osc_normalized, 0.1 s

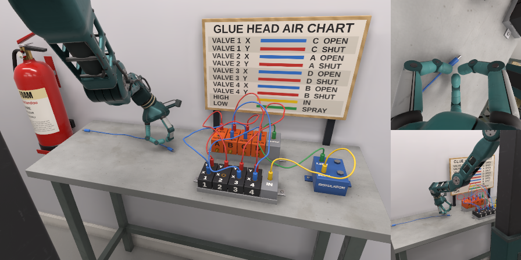R 526 95 31, -20 -42 -88, -97 -1 23, 12, tips 0 -16 133, 12 7 133, -12 7 133. Base. Camera -189 -326 534, 80 35 -48, 37 -93 -5

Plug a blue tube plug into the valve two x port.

[0.000, 0.000, 0.000, 0.000, 0.000, 0.000, 0.73, 0.000, 0.000, 0.000, 0.000, 0.000, 0.000, 0.000, 0.000, 0.000, 0.000, 0.000, 0.000]
